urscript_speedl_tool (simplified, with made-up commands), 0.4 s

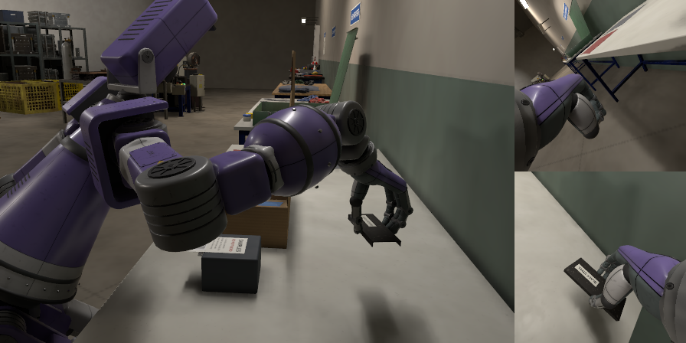R 215 292 757, -1 100 8, 93 -2 37, 46, tips 15 16 124, 21 80 125, 4 75 126, -13 71 121. L -367 498 1472, 11 97 23, -43 25 -87, 0, tips 21 -44 80, 18 -48 125, 6 -44 75, -10 -40 66. Base. Camera 1251, 0 25 97, 100 -1 0

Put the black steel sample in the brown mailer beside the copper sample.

right: speedl(in_tool([0.000, 0.001, -0.001, 0.00, 0.00, 0.00]), a=5)
right: rq_move(171)
right: set_thumb([0.000, 0.000, 0.000])
right: set_index([0.000, 0.000, 0.000])
right: set_middle([0.000, 0.000, 0.000])
right: set_ring([0.000, 0.000, 0.000])
left: speedl(in_tool([0.000, 0.000, 0.000, 0.00, 0.00, 0.00]), a=5)
left: rq_move(255)
left: set_thumb([0.000, 0.000, 0.000])
left: set_index([0.000, 0.000, 0.000])
left: set_middle([0.000, 0.000, 0.000])
left: set_ring([0.000, 0.000, 0.000])
set_base([-0.015, 0.094, -0.125])
